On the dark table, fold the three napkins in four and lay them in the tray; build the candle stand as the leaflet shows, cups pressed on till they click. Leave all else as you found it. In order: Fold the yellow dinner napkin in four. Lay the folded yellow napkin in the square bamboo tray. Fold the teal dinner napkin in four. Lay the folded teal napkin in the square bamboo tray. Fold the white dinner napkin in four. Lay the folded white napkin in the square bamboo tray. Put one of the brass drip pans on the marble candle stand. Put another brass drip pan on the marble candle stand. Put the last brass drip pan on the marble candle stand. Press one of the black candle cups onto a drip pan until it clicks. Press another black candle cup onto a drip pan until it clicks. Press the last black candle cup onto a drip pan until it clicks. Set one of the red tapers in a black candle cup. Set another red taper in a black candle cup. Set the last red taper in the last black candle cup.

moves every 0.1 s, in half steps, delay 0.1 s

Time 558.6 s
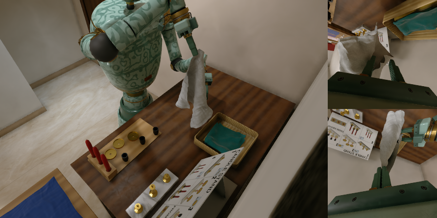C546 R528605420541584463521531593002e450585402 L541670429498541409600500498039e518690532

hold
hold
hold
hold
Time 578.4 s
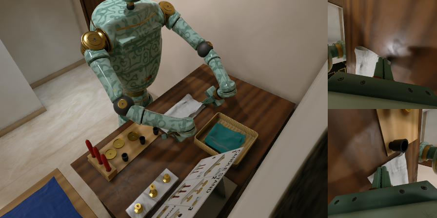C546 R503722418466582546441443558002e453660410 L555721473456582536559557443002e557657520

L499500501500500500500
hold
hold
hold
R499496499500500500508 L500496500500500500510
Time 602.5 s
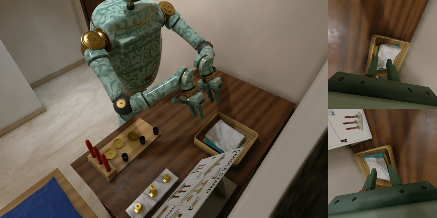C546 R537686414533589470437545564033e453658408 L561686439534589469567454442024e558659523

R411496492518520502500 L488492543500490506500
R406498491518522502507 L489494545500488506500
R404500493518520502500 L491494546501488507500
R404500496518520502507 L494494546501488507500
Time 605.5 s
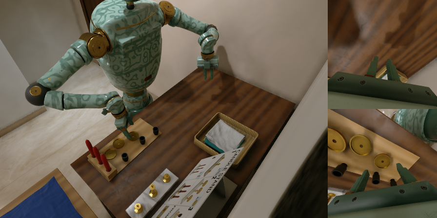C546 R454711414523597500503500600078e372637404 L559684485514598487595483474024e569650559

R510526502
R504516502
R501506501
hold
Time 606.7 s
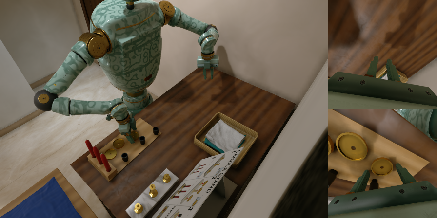C546 R456722414523597500503500600075e375646405 L559684485514598487595483474024e569650559

R500510503
hold
L500500500
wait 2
R499502501501500501497
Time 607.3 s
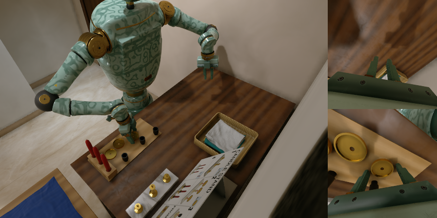C546 R456723414523597499503500600074e375647406 L559684485514598487595483474024e569650559

R499498501501500501494
R500498503500500500494
R501498501500500500494
R500498500500500500494
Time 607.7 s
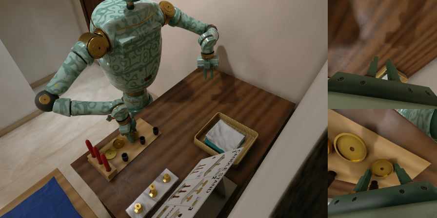C546 R456723414522598499503500600062e375647406 L559684485514598487595483474024e569650559

R500498500500500500494
R500498500500500500494
hold
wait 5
R499488501
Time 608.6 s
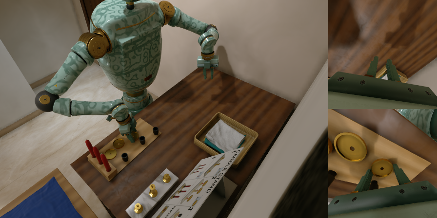C546 R456723414522598499503500600059e375647406 L559684485514598487595483474024e569650559

R499474501
R499452499500504500500
R500436494500508500500
R506428483500514500500
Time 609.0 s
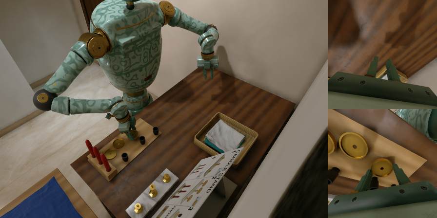C546 R456717414522598499504500600059e374644405 L559684485514598487595483474024e569650559

R514428471500522500500
R519442461501526499500
R522456456500528500500
R525468450500530500500
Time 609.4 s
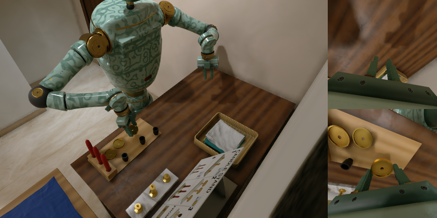C546 R458703408522597496519500598059e375638402 L559684485514598487595482474024e569650559

R529474446500530500500
R532476443500530500500
R535478438500530500500
R538482432499530499500
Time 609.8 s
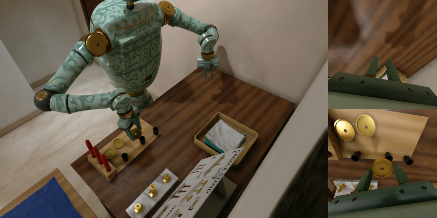C546 R465697396520598492540499591059e381641399 L559684485514598487595482474024e569650559

R541486430499530499500
R543490428500528500500
R541492430500526500500
R532496443499520499500
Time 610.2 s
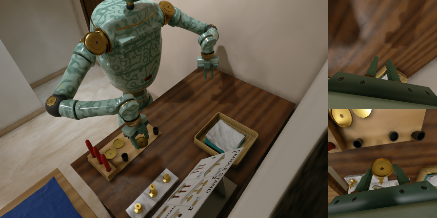C546 R473694381518598488560499580059e392646397 L559684485515598487595482474024e569650559

R520498466497512500500
R509498483497506500500
hold
hold
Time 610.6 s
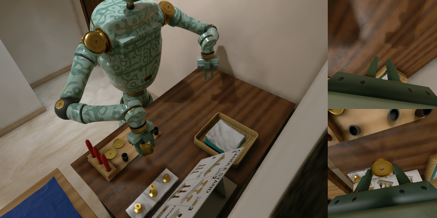C546 R479693372516598485568500573059e399648395 L559684485514598487595482474024e569650559

R499500501
hold
hold
R506498495
R515496484
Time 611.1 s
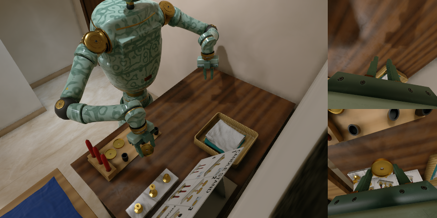C546 R479693372517597485568500573059e399648395 L559684485514598487595483474024e569650559

R528494469
R539492456
R546492450
R549490447
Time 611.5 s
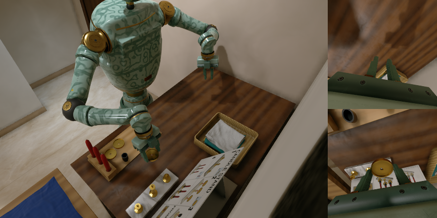C546 R486692364516598485568500574059e406649394 L559684485514598487595482474024e569650559

R549490450
R545492454
R533492465
R519494477
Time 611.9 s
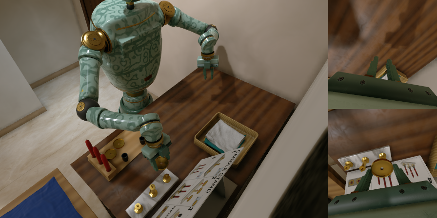C546 R496690354516598485568500574059e421649393 L559684485514598487595482474024e569650559

R509496489
hold
hold
hold
R501504501
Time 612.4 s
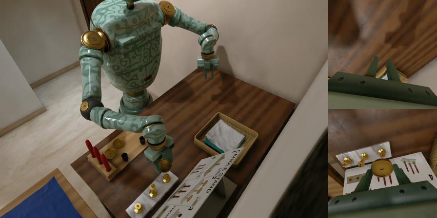C546 R498690351517597485568500573059e425648393 L559684485514598487595483474024e569650559

R504512499
R507522499
R507530499
R507536499
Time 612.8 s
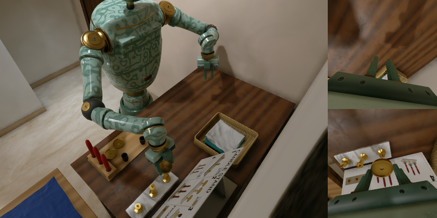C546 R499693351516597485568500574059e426649394 L559684485514598487595483474024e569650559

R506536500501500499500
R501536501
R499534501
R500526503
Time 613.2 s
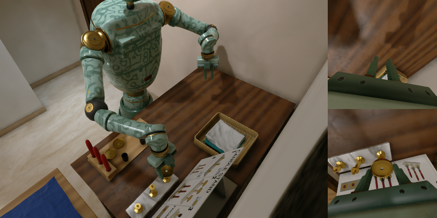C546 R500701351517598486568499573059e428652396 L559684485514598487595483474024e569650559

R500516500
hold
R499500501
hold
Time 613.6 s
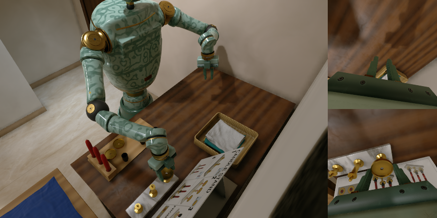C546 R500705351517597485568499574059e428654397 L559684485514598487595483474024e569650559

hold
R500500500
R500502500
R500506500
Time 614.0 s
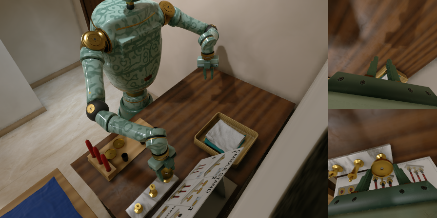C546 R500706351517597485568499574059e428654397 L559684485514598487595483474024e569650559

R499510501
R499512501
R500512500
R500508500
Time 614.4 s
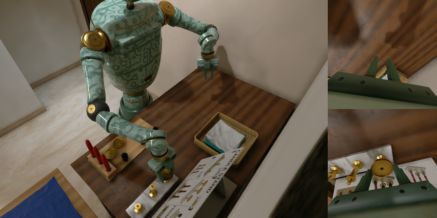C546 R500708351517597486568499574059e428655397 L559684485514598487595483474024e569650559

R500506500
hold
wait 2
R500500500
R500502500
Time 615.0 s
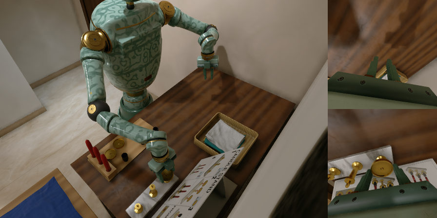C546 R500709351517598486568499574059e429655397 L559684485514598487595483474024e569650559

R500508500
R500510500
R500510500
R500510500
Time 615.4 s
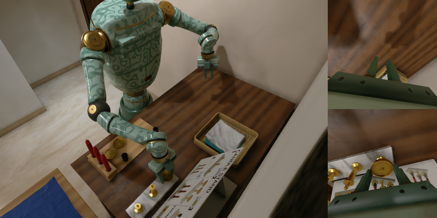C546 R500711351517597486568499574059e429656398 L559684485514598487595483474024e569650559

R499508499
R499508499
hold
hold
R500504500
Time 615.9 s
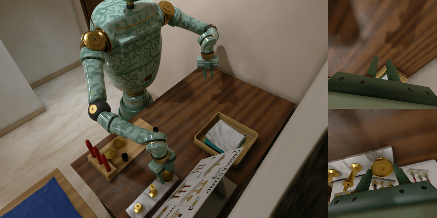C546 R500712351517597485568499574059e429656398 L559684485514598487595482474024e569650559

R500500500500502500515
R499498499
R499498499500500500500
hold
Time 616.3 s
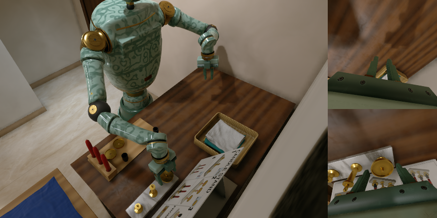C546 R500712351517597485568499573074e429656398 L559684485514598487595483474024e569650559

hold
hold
R500486503
R497470503
R494452503500502500500
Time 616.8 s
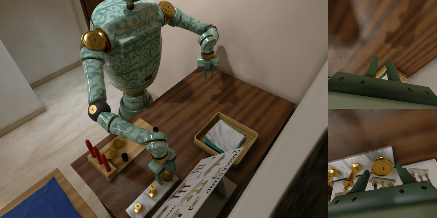C546 R500711351517597485568499573074e429656398 L559684485514598487595483474024e569650559

R488440511500504500500
R468442527500508500500
R447452543501512501500
R435470551501518501500
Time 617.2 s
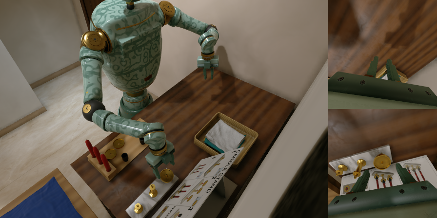C546 R497699354517597484571499571074e423653395 L560684485514598487595483474024e569650559

R432486554501522501500
R432496554501524501500e423496505
R432502554501526501500
R430504553501528501500
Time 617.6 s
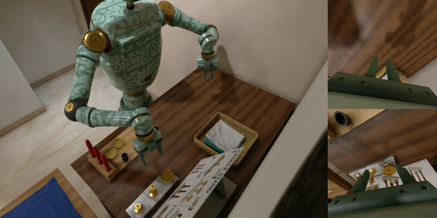C546 R483695365514597482581500559074e406651395 L559684485514598487595483474024e569650559

R428506555501528501500
R429508556501528501500
R429508556501528501500
R429510556503528500500
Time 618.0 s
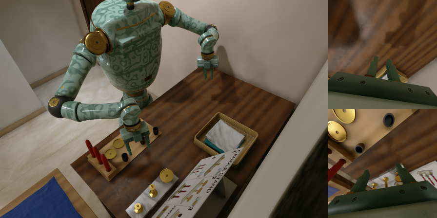C546 R468696377510597479591500541074e390646397 L559684485514598487595483474024e569650559

R431512555503528500500
R434512552501528501500
R438514551501528501500
R441520548500526500500
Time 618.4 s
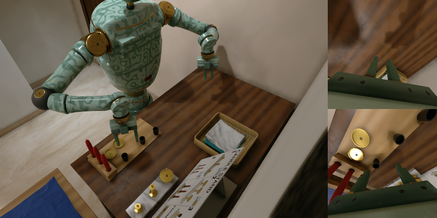C546 R453699388505597478598499521074e378637400 L559684485514598487595483474024e569650559

R445528547500522500500
R451542542501520501500
R457552536501518501500
R470544527500512500500
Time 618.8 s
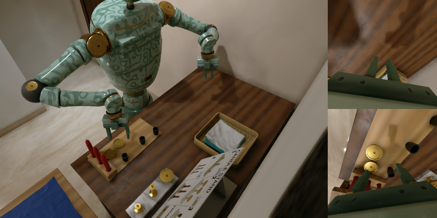C546 R441705398501597478600499504074e372630402 L559684485514598487595483474024e569650559

R481528518500506500500
hold
R497504503500502500500
hold
